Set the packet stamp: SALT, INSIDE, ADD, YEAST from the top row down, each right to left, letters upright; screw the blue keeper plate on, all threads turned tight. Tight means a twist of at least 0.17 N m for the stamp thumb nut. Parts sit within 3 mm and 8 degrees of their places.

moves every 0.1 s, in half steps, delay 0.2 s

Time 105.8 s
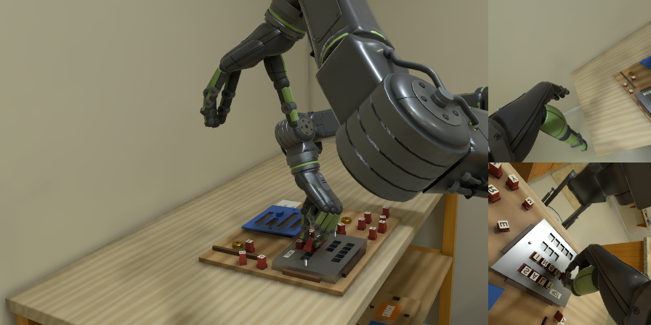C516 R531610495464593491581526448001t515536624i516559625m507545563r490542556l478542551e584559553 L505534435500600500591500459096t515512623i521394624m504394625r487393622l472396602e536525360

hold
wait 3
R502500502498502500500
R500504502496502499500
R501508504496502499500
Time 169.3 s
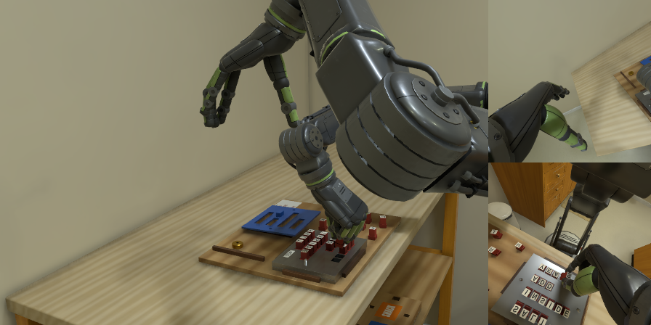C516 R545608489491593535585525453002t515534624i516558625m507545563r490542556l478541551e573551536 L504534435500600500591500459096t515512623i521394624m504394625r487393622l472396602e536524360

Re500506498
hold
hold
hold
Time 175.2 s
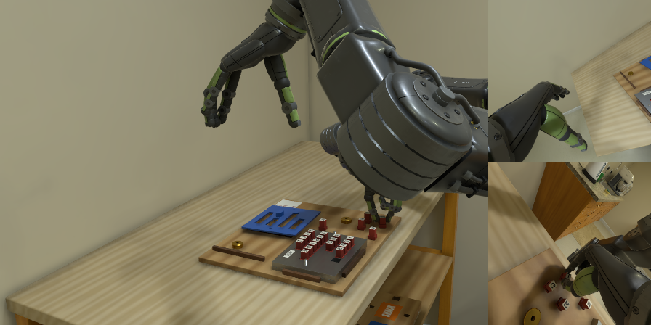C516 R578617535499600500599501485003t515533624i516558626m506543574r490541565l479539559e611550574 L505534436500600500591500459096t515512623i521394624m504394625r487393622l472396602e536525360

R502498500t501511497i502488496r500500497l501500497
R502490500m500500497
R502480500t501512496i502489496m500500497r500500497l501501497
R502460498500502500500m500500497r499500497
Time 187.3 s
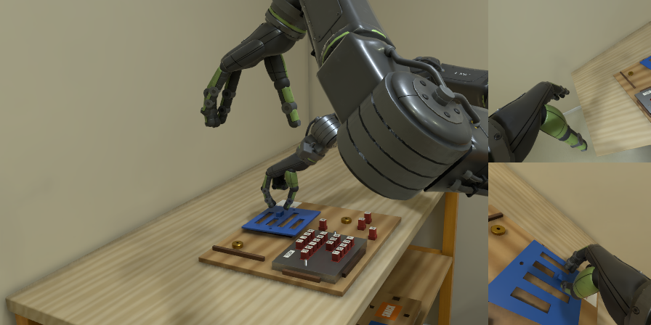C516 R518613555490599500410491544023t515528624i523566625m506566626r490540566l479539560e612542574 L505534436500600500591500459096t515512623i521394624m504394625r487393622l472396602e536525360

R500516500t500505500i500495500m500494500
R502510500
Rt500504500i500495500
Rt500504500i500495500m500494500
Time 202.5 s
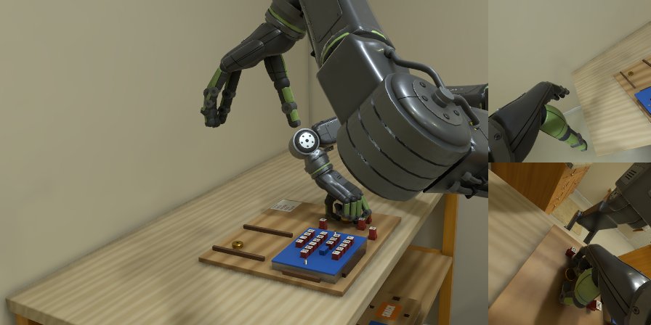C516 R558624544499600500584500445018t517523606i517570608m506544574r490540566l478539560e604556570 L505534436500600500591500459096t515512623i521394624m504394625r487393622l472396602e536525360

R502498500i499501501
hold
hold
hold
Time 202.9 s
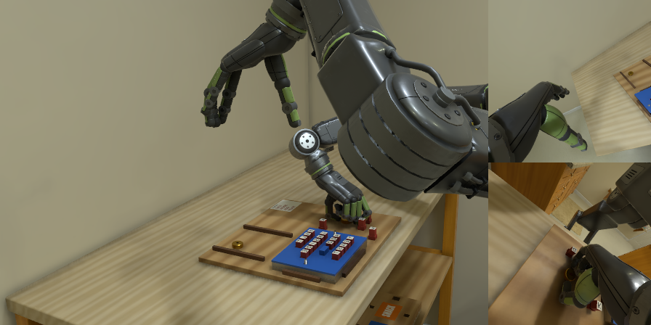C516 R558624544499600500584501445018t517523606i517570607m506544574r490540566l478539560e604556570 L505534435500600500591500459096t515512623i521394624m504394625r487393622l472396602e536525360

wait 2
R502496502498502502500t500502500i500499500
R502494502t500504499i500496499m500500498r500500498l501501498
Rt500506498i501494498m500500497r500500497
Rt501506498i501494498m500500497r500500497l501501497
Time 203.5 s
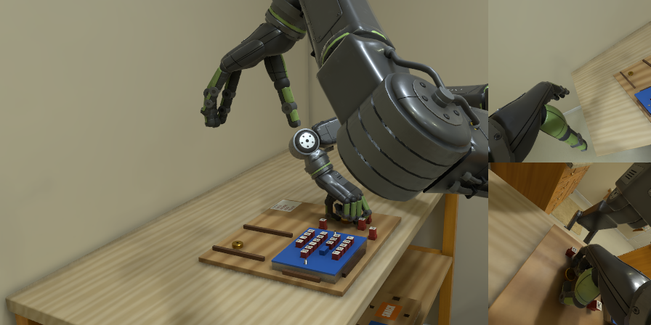C516 R558624544499600499583501445018t517524606i517570608m506544574r490540566l478539560e604556570 L505534436500600500591500459096t515512623i521394624m504394625r487393622l472396602e536525360

Rt501505499i501496499m500500497r500500497l501500497
Ri501497499m500500497r500500497
Rt500504499i500496499m500500497r500500497l500500498
R502496500t500504499m500500497r500500497l500500498
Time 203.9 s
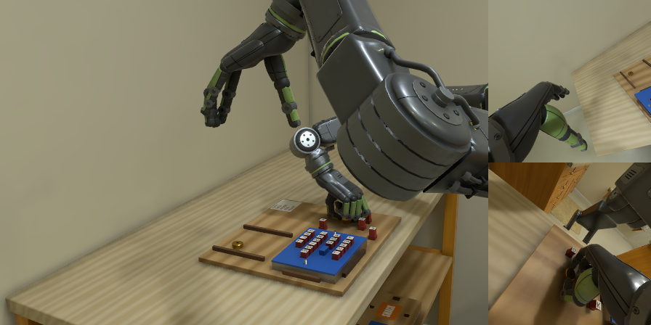C516 R558623544498600499583501444011t517529605i518565606m506544571r490540563l479540557e604556570 L505534436500600500591500459096t515512623i521394624m504394625r487393622l472396602e536525360

R502490500t500505499i500495499m500500497l500500498
R502480500m500500497r500501497l500501498
R502462500t501506498i501494499m500500497l500501498
R502448498500504500500m500500497r500501498l500501498
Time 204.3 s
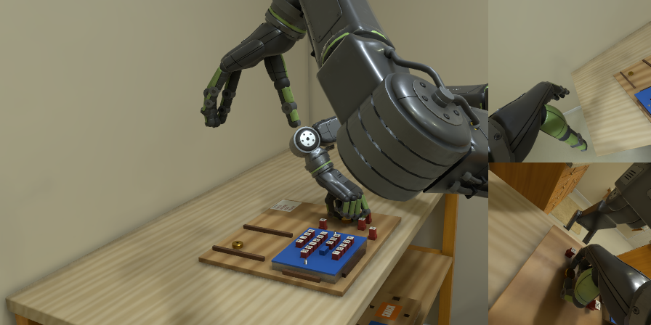C516 R558623544499600499583501444010t517529606i518565607m506544567r490540560l479540554e605556570 L505534436500600500591500459096t515512623i521394624m504394625r487393622l472396602e536525360

R499454494500518500500i501494498m500501498r500501498
R496470489500534500500
R495486481500552498500e516494509
R492496475500566500500t500507497r499502499l500501499e531498515
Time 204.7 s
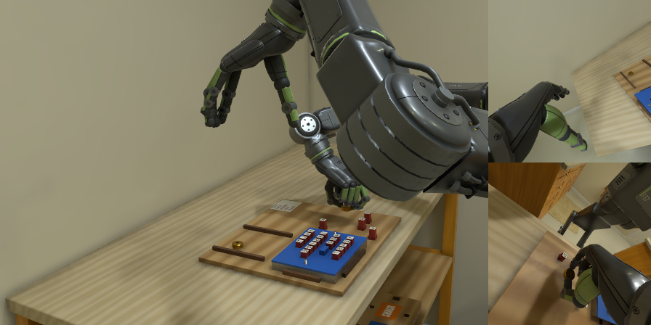C516 R558614544498600499580501439010t518529606i518564607m506544563r490541557l478541552e606552572 L505534436500600500591500459096t515512623i521394624m504394625r487393622l472396602e536525360

R491498473500576500500e542500519
R491498471498578500500e544504519
R491498471498578500500e548502518
R491498471500580502500e550496518
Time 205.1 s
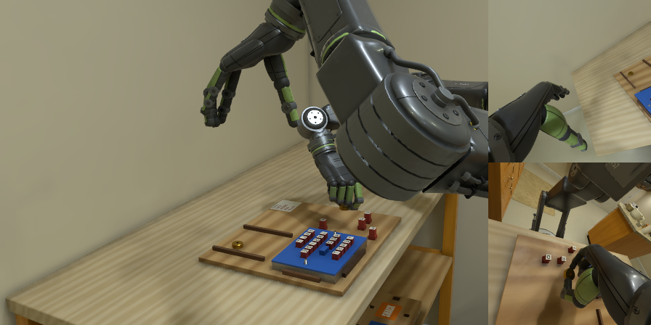C516 R556612539499600500543501410010t517529606i518565607m506545563r490543556l478542551e613551575 L505534436500600500591500459096t515512623i521394624m504394625r487393622l472396602e536525360

R491498469500580502500e549494516
R491498469500578502500e545494513
R489498471500578502500e532484509
R489500473500576500500
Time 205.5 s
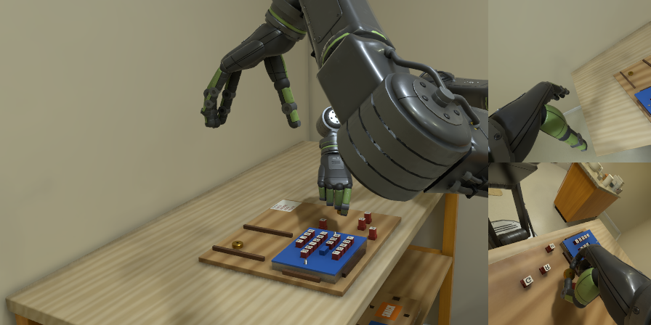C516 R553612532499600501484501401010t517529606i518565607m506545563r490543556l478542551e623551578 L505534436500600500591500459096t515512623i521394624m504394625r487393622l472396602e536525360

R492498475500568500500
R494496477500558502500
R494498479500556500500
R494498479500556500500
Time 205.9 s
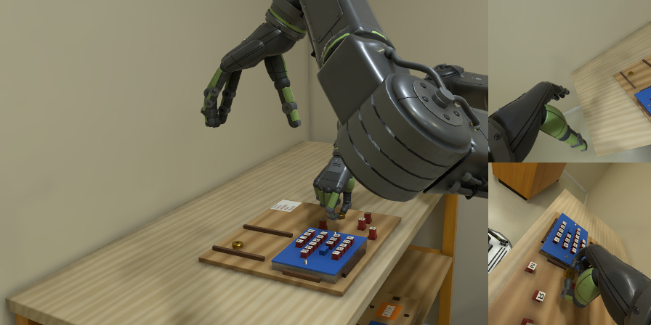C516 R550612526499600502430501428010t517529606i518565607m506545563r490543556l478542551e629546580 L505534436500600500591500459096t515512623i521394624m504394625r487393622l472396602e536526360

R492498479500556500500
R492498479500556500500
R492498477500562502500
R489498473500568502500
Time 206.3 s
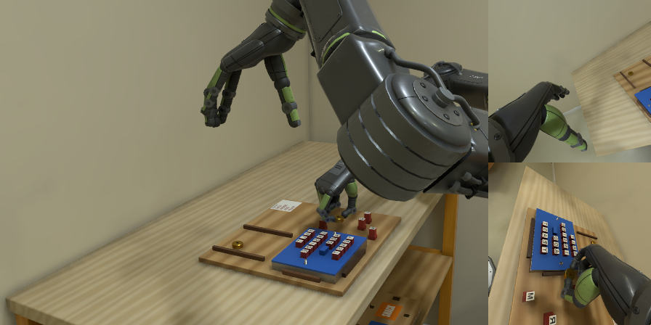C516 R549613522500600502409501458010t517529606i518565607m506545563r490543556l478542551e626546579 L505534436500600500591500459096t515512623i521394624m504394625r487393622l472396602e536526360

R490498477500560502500
R493502483500546502500
R498506490500528500500
R501506496500512500500
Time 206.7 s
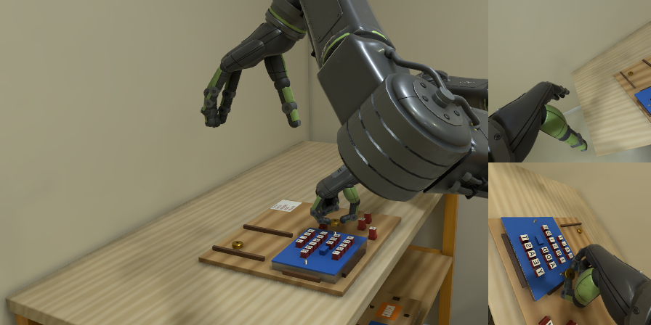C516 R546613517500600502400500503010t517529606i518565607m506545563r490543556l478542551e616550576 L505534436500600500591500459096t515512623i521394624m504394625r487393622l472396602e536526360

hold
hold
hold
hold
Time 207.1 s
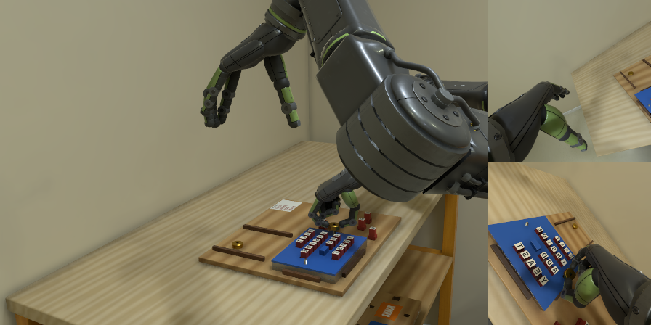C516 R546614515500600502401500515010t517529606i518565607m506545563r490543556l478542551e612553574 L505534436500600500591500459096t515512623i521394624m504394625r487393622l472396602e536526360

hold
hold
hold
R502498500
Re495494497
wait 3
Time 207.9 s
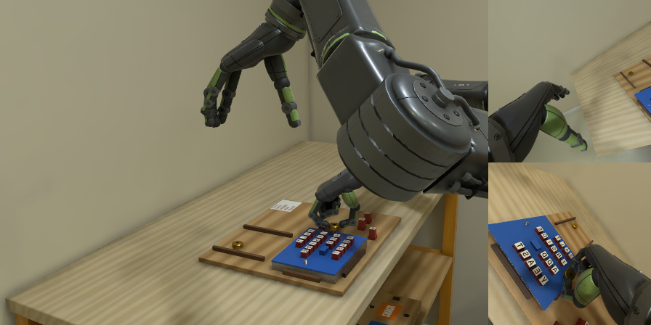C516 R546614515500600502401500515010t517529606i518565607m506545563r490543556l478542551e611552574 L505534436500600500591500459096t515512623i521394624m504394625r487393622l472396602e536525360

R502500500
hold
R504502501498500500500
R504504501
R502504500
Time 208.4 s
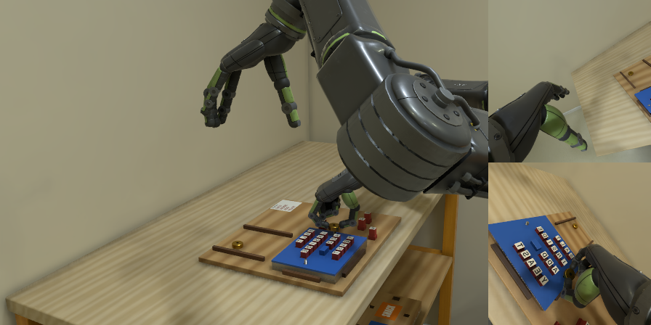C516 R546615515500600502401500515010t517529606i518565607m506545563r490543556l478542551e612552574 L505534436500600500591500459096t515512623i521394624m504394625r487393622l472396602e536525360

R502504500
hold
R502502500
R502504500
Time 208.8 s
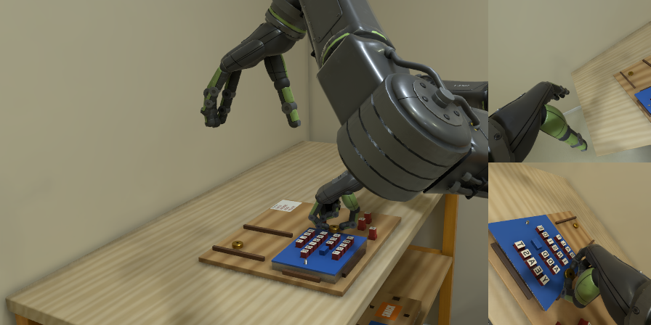C516 R546615515500600501401500515010t517529606i518565607m506545563r490543556l478542551e612553574 L505534436500600500591500459096t515512623i521394624m504394625r487393622l472396602e536525360

R502498500
hold
hold
hold
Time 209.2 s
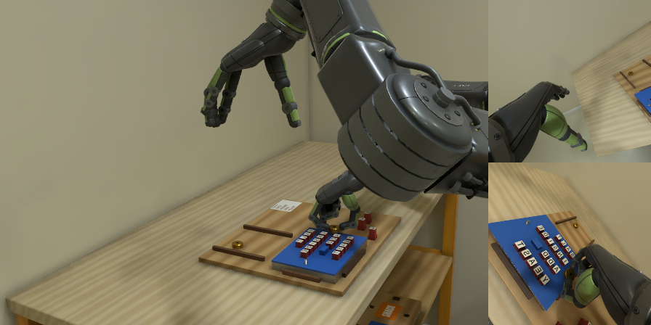C516 R546615515500600501401500515010t517529606i518565607m506545563r490543556l478542551e612553574 L505534436500600500591500459096t515512623i521394624m504394625r487393622l472396602e536526360

hold
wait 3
R504500499
hold
R504502499
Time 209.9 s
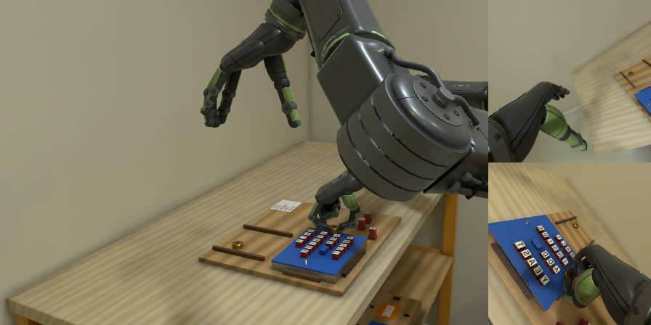C516 R546615515500600501401500515010t517529606i518565607m506545563r490543556l478542551e612553574 L505534436500600500591500459096t515512623i521394624m504394625r487393622l472396602e536525360

hold
hold
hold
hold
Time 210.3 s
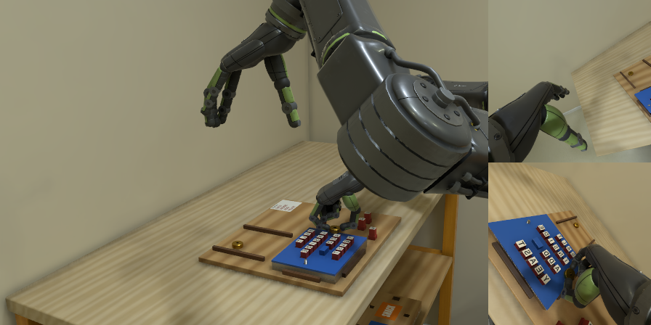C516 R546616515500600501401500515010t517530606i518565607m506545563r490543556l478542551e612553574 L505534436500600500591500459096t515512623i521394624m504394625r487393622l472396602e536526360

hold
R502500500
hold
hold
hold
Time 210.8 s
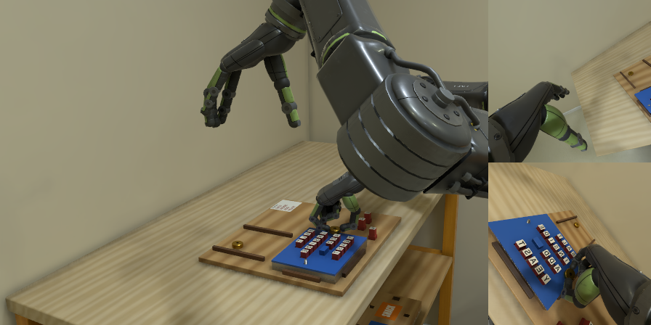C516 R546616515500600501401500515010t517529606i518565607m506545563r490543556l478542551e612553574 L505534436500600500591500459096t515512623i521394624m504394625r487393622l472396602e536525360

R500500502500528502500t502510496i502491496l500500501
R498502502500556502500t502513495i502489495
R498502500500568502500t502513494i502489495
R500502500502570500500l501500500e439518462
R500502500502572500500
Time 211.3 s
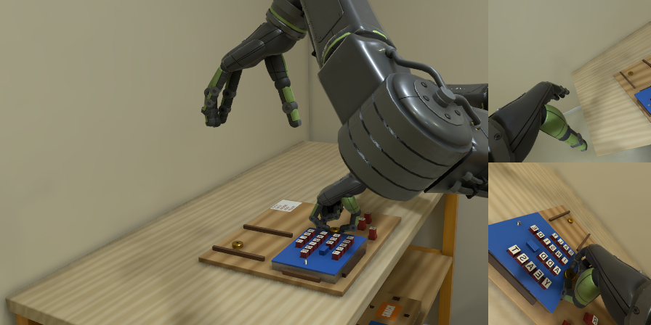C516 R546617515500600501409499541010t516529606i518564607m506545563r490543556l478542551e604557570 L505534436500600500591500459096t515512623i521394624m504394625r487393622l472396602e536525360

R500502500500566500500t502510496i501491496e446512457
R502502500500544500500t501503499i501497499l499500500e462496470
R502500502500516500500t500499500i500501500
R500500502496474503500t500496501i500503500e522482521
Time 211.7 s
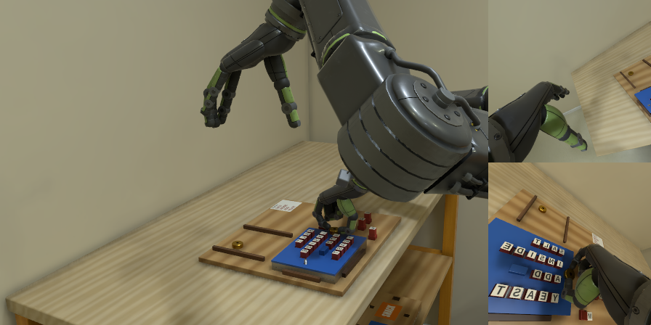C516 R546617515500600501436499577010t516529606i518564607m506545563r490543556l478542551e595559563 L505534435500600500591500459096t515512623i521394624m504394625r487393622l472396602e536526360

R500500502493434505500i499503500
R502496502492418510500t500497500l501500500
R502496502492416512500i500501500e590482553
R502496500492414514500
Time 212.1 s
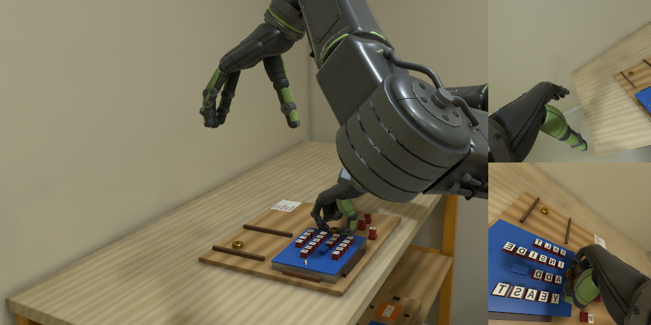C516 R546617515499600499424500565014t516526607i518567607m506545563r490543556l477542551e599556567 L504534435500600500591500459096t515512623i521394624m504394625r487393622l472396602e536525360

R502496500494414513500t501505500i500495500m500499511r500497510l502497509
R504498499498414513500t502505500e565470525
R502498500502420512500l501498507
R500496502501446508500t500500499i500499499
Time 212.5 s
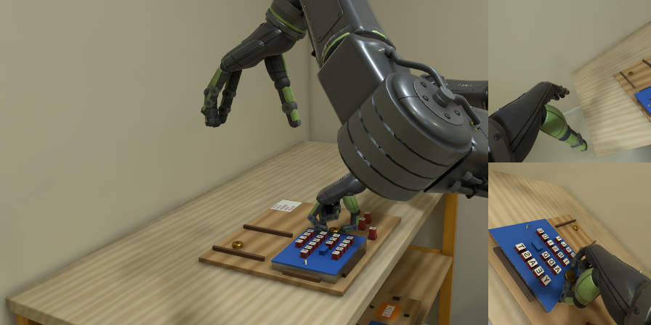C516 R546617515493599491400493499012t516527607i517565608m506543568r490541560l479540555e621550578 L505534436500600500591500459096t515512623i521394624m504394625r487393622l472396602e536525360

Rt499505497i501494497m500500499r500500499l500500498
R500498500497526496500t499510495i502490495m500500497r500500497
R502498500495568493500t500512495i502489495l501500497
R502498500494588491500t501513494i502488495m500500497r500500497
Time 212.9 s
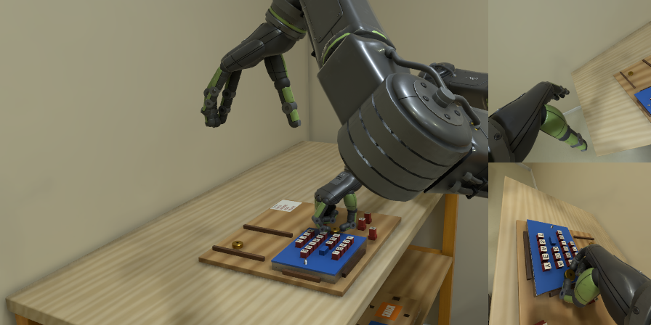C516 R546617515492599489406489467011t518527606i518564607m506543574r490540565l479539559e623546578 L505534436500600500591500459096t515512623i521394624m504394625r487393622l472396602e536525360

R500498500494592491500m500500497r500500497l501501497
R502498500494592491500t502513494m500500497e428528470
R502498500492590489500m500500497r500501497l500500498
R502498500492590489500m500500497r500501497l500500498e421518455
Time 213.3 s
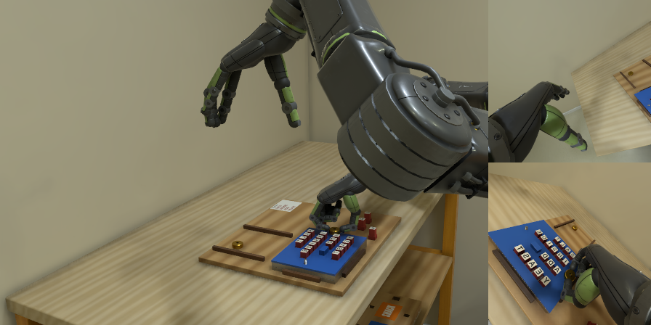C516 R546616515492599490406496534010t516528607i518563607m506543569r490540561l479540555e612556574 L505534436500600500591500459096t515512623i521394624m504394625r487393622l472396602e536525360

R504498499494590489500
R504500497494590487500t502514492m500500497r500501497l500501498e426502446
R504500497494584487500t501511495i501492497r500501499e435476452
R504500497496556490500t501504498i501497499m500500501r500500501l501500500e456468467
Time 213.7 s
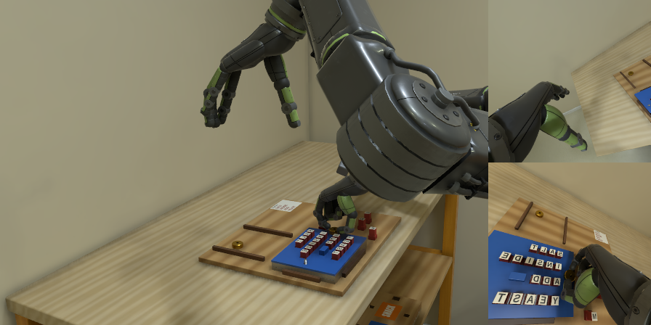C516 R545616515492599489442504581010t516528608i518563607m506544566r490541558l479540553e600560567 L505534436500600500591500459096t515512623i521394624m504394625r487393622l472396602e536526360

R504500497497522496500t500499500i500501500l500499501e479472483
R504500497500472502500t500496500i499503500e508470511
R504500499503430508500t500495500i499504500
R502500502506414509500
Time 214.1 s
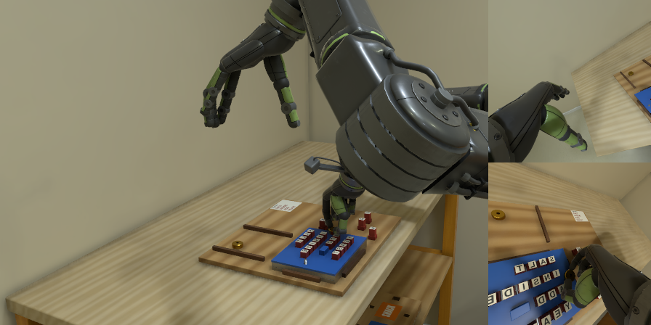C516 R546616515493599490481509598010t516528608i518563607m506543566r490541558l479540553e590554560 L504534435500600500591500459096t515512623i521394624m504394625r487393622l472396602e536526360

R502498502506410511500t500499500m500500502r500500501l501500502
R502498500506408511500t501501499m500500504r500499503l501500504
R502498502506410511500i500501501m500500506r500498503e576484542
R502498502506410511500m500500505r500498503l500500504
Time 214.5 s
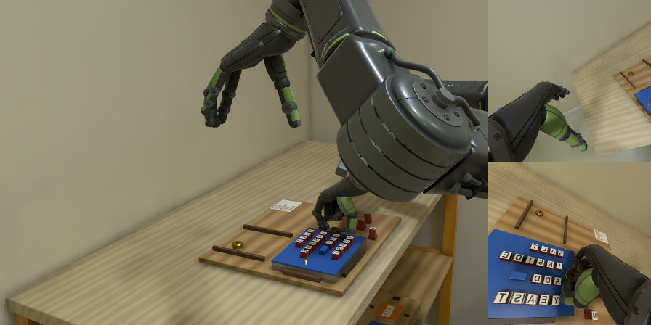C516 R546617515493599489423502564017t516524608i517567607m506543567r490541559l478539554e605550571 L505534435500600500591500459096t515512623i521394624m504394625r487393622l472396602e536526360

R502498500506410511500t501506500i501496501m500500504r500500505l500500503
R502498502506410511500i500495500e556468521
R502498502504414510500t500505500i500495500
R500496500501442508500t500500499i500499500
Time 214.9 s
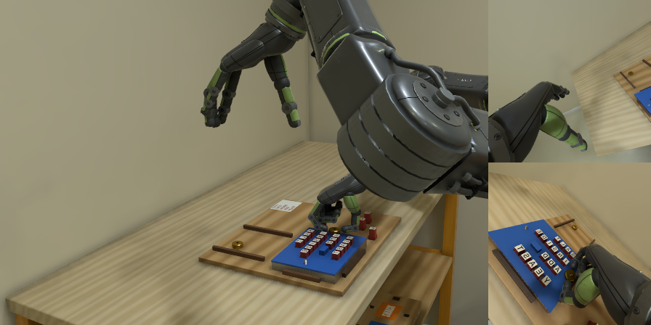C516 R546617515493599490401494509015t517525607i517567608m506543573r490539563l478539558e616547576 L505534436500600500591500459096t515512623i521394624m504394625r487393622l472396602e536526360

R498498500501480504500t500502498i501495498m500500499r500501499
R500500500497530496500t500507496i502491496m500500497r500500497l500500497
R502498502495570493500t500512495i502488494l501500497e487544498
R502498502492588491500i502490495m500500497r500500497
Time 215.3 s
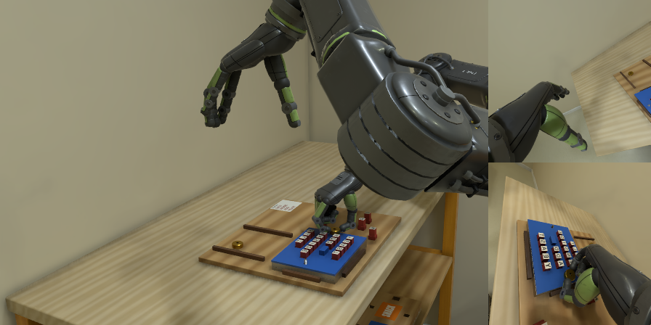C516 R546617515492599490406489467011t518528607i518564608m506543574r490540566l479539559e621540577 L505534436500600500591500459096t515512623i521394624m504394625r487393622l472396602e536525360

R500498502492592489500t501513494i502488494m500500497r500500497l501501498e441526478
R502498500494592489500m500500497r500500497l501500498
R502498500494590491500m500500497r500500497l500500498
R502498500494590489500m500500497r500500497l500500498e421518453
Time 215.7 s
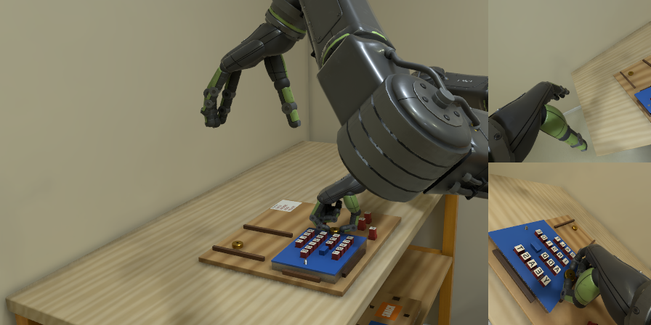C516 R546617515493599489403496525010t517528607i518563607m506543570r490540562l479540556e614548575 L505534435500600500591500459096t515512623i521394624m504394625r487393622l472396602e536526360

R502498500494590489500
R504498499494590489500t502514493i501488496m500500497r500501497l500501498e434518448
R504498499494584489500
R504498497495552493500
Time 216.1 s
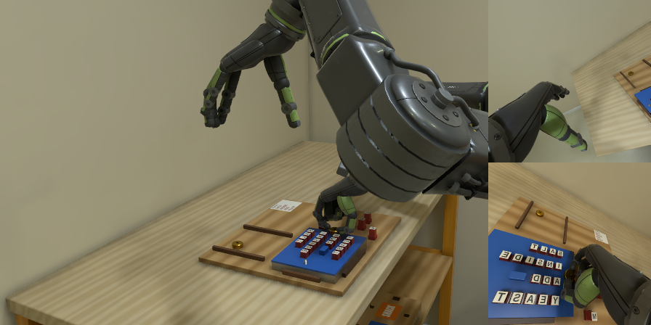C516 R546617515493599490441504581010t517528608i518563607m506543566r490540559l479540554e598553566 L505534436500600500591500459096t515512623i521394624m504394625r487393622l472396602e536526360

R504500497497518496500m500501498r499501499l500501499
hold
hold
R502500498498504498500t501511495i502491496r500501499e495492497
